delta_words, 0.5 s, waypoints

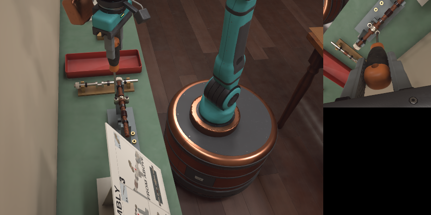R -81 505 628, 0 100 0, -37 0 -93, 31. Camera 1684, 6 75 66, 100 -8 0

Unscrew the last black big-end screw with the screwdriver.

R left 1 down 1 away 1 ccw 65 close 31
